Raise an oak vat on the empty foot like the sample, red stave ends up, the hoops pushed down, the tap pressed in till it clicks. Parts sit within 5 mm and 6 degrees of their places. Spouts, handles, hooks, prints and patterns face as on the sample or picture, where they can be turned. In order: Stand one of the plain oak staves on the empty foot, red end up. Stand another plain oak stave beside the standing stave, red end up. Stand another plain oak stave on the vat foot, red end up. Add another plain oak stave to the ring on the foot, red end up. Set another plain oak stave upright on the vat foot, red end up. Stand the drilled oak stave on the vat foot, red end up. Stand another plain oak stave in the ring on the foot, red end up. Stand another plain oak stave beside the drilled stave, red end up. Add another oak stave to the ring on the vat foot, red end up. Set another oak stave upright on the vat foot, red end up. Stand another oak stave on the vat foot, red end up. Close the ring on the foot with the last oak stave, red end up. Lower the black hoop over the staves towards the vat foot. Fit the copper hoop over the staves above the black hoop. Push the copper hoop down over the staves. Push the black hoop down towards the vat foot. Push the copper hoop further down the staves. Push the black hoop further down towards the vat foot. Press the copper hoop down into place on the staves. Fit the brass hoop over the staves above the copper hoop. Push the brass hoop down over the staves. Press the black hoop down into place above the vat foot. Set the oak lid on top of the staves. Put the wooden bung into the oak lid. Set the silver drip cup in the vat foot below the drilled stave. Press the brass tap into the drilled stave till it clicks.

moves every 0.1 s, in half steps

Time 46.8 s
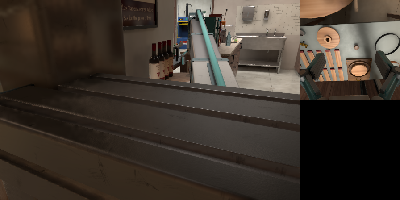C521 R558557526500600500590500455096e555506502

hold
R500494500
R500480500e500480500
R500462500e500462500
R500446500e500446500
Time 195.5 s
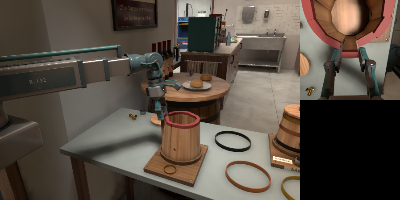C521 R512593448518598492458501409035e479537442

R500500500
hold
hold
R500500500500500500513
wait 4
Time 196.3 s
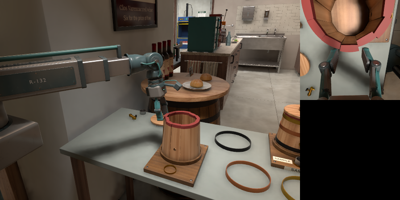C521 R512593448518598492458501409048e479537442

hold
R500492500
R500478500
R504450498500500502500
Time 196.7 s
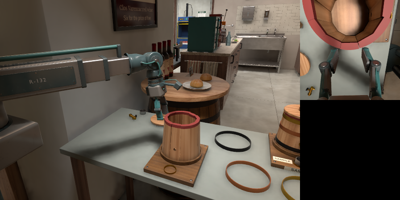C521 R512591448518598492458501409048e479536442

R514416494502500506500
R526384490504500510500
R536362484508502516500
R540350482508502518476
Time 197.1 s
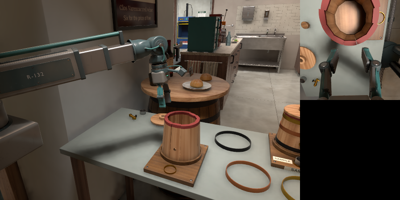C521 R516575447513599494457500410048e485522440

R544344480510502520500
R540358482508500518500
R534382484506500516500
R524418490504500512500
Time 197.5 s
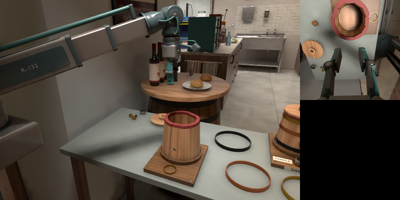C521 R522551444503600499457500410029e498501436

hold
R506482498
hold
hold
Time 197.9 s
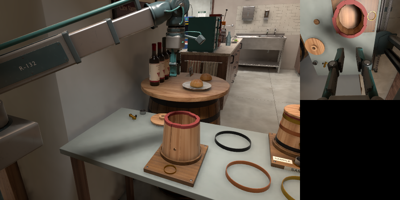C521 R524545443500600500457500410024e501496435

hold
R532502504500502500500
R562508506500506500500
R592532510498508502500
R600560510498510502500
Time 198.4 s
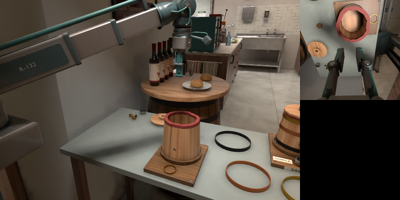C521 R532547444500600500454500411024e509497437

R596592510498510502500
R590616508498512502500
R584628506498510500500
R582632506498512500500
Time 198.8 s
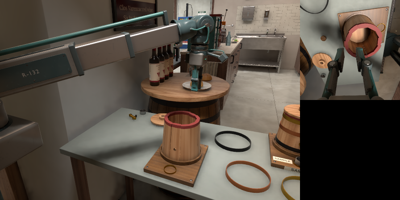C521 R548564446498600498449498414024e525511439

R580632508498510500500
R578632508498512502500
R580634508498510502500
R580634508496512500500
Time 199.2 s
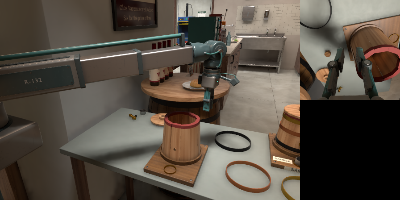C521 R561586447497600497444496418024e539531441

R580634508496510500500
R580632508498512500500
R580632508498510500500
R578628508498510500500
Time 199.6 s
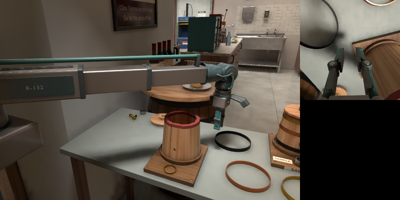C521 R574609449496600496438494421024e553551444

R566610506498508500500
R550584504498508500500
R530548502
hold
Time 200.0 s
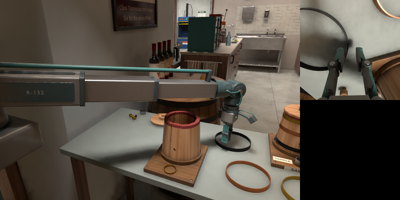C521 R584625450496600495435493424024e563565446

R504506500
hold
hold
R500506500
R500514500
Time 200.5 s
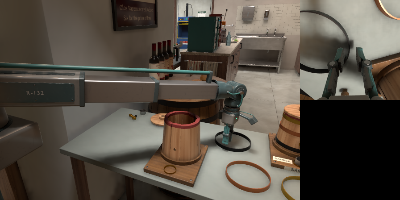C521 R584625450496600495435493425024e563566446

R498528500
R498540500
R498542500
R500536500
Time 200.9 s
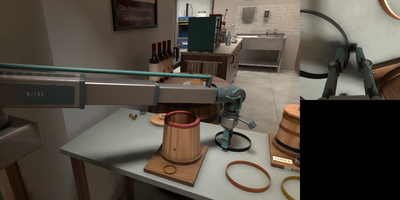C521 R584631449496600495435493425024e563571446

R500522500
hold
hold
R500500500500500502476
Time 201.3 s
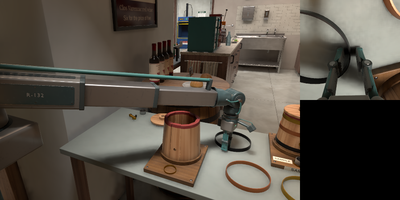C521 R584634449496600495435493425024e563573446

hold
hold
hold
hold
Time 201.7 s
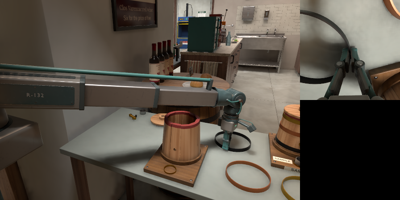C521 R584634449495600495435493425003e563573446

hold
hold
hold
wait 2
R498472500500498500500
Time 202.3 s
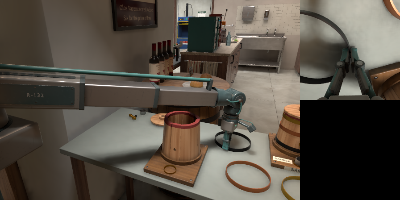C521 R584634449495600495435493425003e563573446

R496440500500494498500
R486398498502482498500
R476368494502470498500
R466350492504460500500
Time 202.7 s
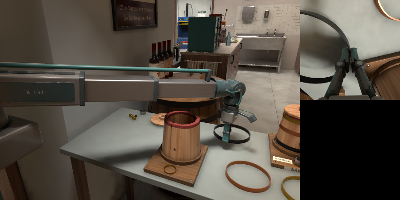C521 R582620449496600495441493419003e561561445

R464344490502454500500
R460346490502452500500
R458350490502452500500
R444368486502452500500
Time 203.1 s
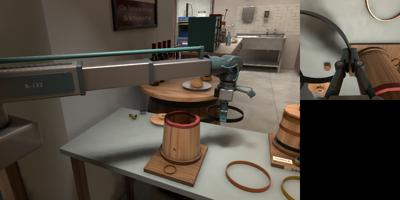C521 R576594448498600495465494406003e553538443

R428388482502452500500
R402422476502452500500
R382450472502454500500
R362474468502454500500
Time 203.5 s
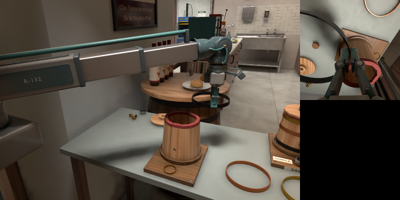C521 R562579444499600495492495400003e538524439

R352490464500454500500
R344496461500452500500
R344500461500452498500
R342500461502452500500
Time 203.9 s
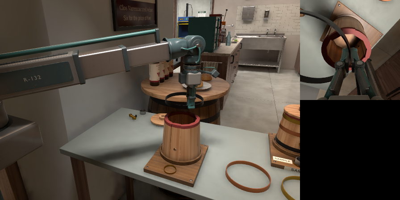C521 R536578438501600495520495402003e512524433

R344500461500452500500
R348504464500452500500
R354514466500454500500
R370536470500454500500
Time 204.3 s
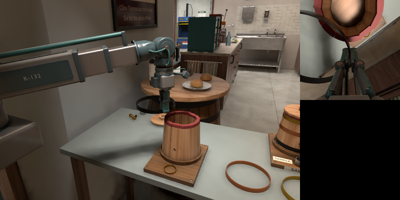C521 R511578431503600496546495412003e485525426

R388560474500454500500
R414594478500452500500
R434618484498452500500
R450638488498452500500
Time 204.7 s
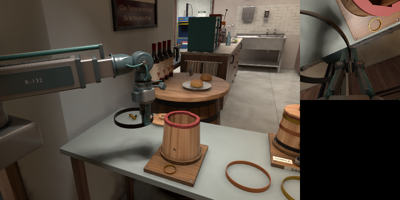C521 R494592427504600496569494428003e468536422

R458648490498454500500
R462650490500454500500
R464646490500456500500
R472626494500468500500
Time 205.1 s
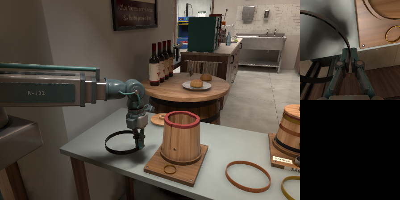C521 R488617426506600497586493449003e461556420

R482598496500480500500
R492558498
hold
hold
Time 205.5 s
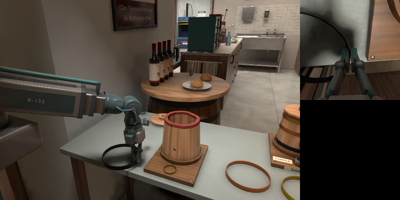C521 R485630425507600497590493457003e459567419

R500500500
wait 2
R500504500500500502500
R500510500
R500516500498500504500
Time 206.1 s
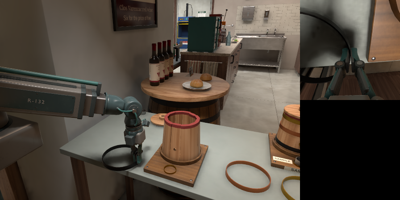C521 R485631425506600497590493457003e459567419

R500520502498500504521
R500514502498500504500
R500508500
R500502500
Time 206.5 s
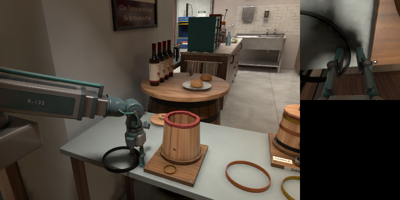C521 R486634425504600496590495457027e460570420

hold
hold
R500498500502500502500
R500488500506500508500
R500476496512502516500
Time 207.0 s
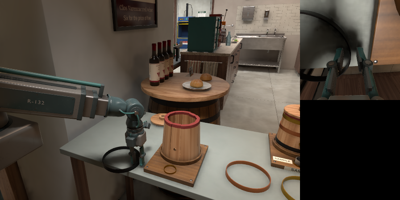C521 R485633425502600498590497457027e461569419

R498470484526518526500
R492470472540534534500
R484478458550554544500
R478484450554564550500
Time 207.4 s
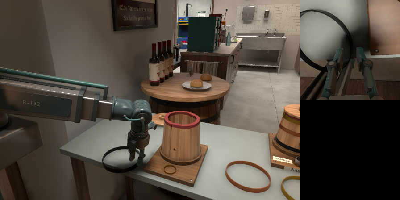C521 R484628420483596521577526442027e468567407

R476492448554568556500
R474496448556566556500
R468506454564562548500
R462514458572560540500
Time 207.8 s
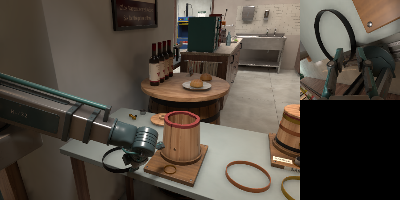C521 R479628412472575560538566436027e472575383

R458522464578558534500
R458526468582554532500
R462528480582544528500
R468530490576534522500
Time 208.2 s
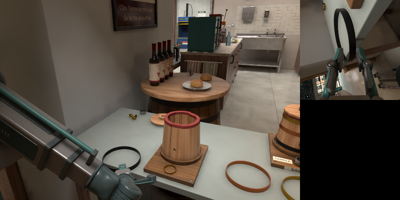C521 R472633407485533593508594467027e461597362

R478526500562522514500
R486522506546514510500
R492514506528508504500
hold
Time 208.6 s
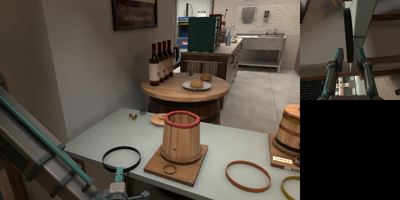C521 R470636408493508599501600493027e456615358

R498502502504500500500
hold
hold
R500500504
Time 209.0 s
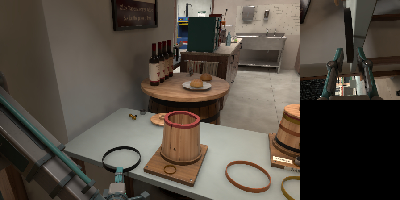C521 R469636408493507600501600493027e455617358

R500500508
R500500514
R498500514
R498500512
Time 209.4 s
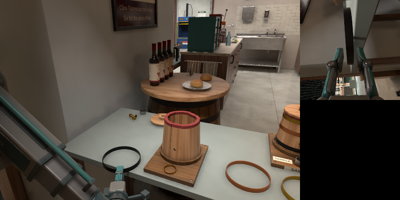C521 R469636410493507599501600493027e455616359

R500500506
hold
hold
R500500500500500500473
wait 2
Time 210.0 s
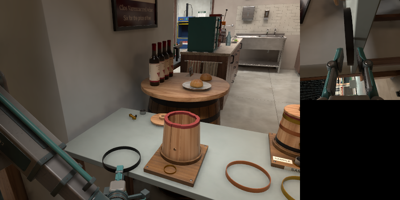C521 R469636410493507599501600493027e455616360

hold
hold
hold
hold
